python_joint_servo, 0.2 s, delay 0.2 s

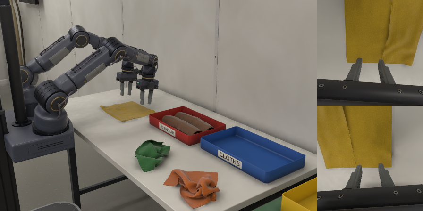R joints -8 62 10 56 -27 77 -65, 593 -88 869, -14 0 -99, 99 0 -14, 36. L joints -29 65 -42 61 19 74 -91, 585 117 869, -13 0 -99, -99 1 13, 36. Torso joints 481. Base. Camera -387 -1705 1504, 52 79 -33, 83 -55 -2
right.servo_j([-0.146, 1.081, 0.171, 0.972, -0.463, 1.352, -1.140])
right.gripper.move(0.036)
left.servo_j([-0.509, 1.130, -0.733, 1.056, 0.330, 1.284, -1.597])
left.gripper.move(0.036)
torso.move(0.481)
base.move(0.000, 0.000, 0.000)

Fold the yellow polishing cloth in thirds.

right.servo_j([-0.163, 1.101, 0.154, 0.951, -0.507, 1.230, -1.123])
left.servo_j([-0.507, 1.152, -0.726, 1.030, 0.334, 1.162, -1.582])
